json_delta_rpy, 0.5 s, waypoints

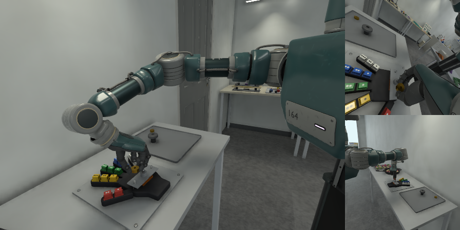R 516 -84 94, -4 -3 -100, -83 -56 4, 17, tips 15 30 124, 24 62 126, 6 62 125, -10 43 56, -22 42 50. Base. Camera 385 355 407, 2 -95 -31, -100 -1 -3

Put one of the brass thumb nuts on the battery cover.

{"arm": {"position": {"x": 0.9, "y": 15.5, "z": -12.3}, "rotation": {"roll": 0.4, "pitch": 0.0, "yaw": 3.8}, "grip": 0.02, "thumb": {"thumb_x": 2.0, "thumb_y": 15.9, "thumb_z": -5.0}, "index": {"index_x": -2.1, "index_y": -9.7, "index_z": -3.0}, "middle": {"middle_x": 0.3, "middle_y": -7.1, "middle_z": -3.1}, "ring": {"ring_x": -0.1, "ring_y": 0.2, "ring_z": -0.1}, "little": {"little_x": 0.6, "little_y": -0.8, "little_z": 0.7}}}
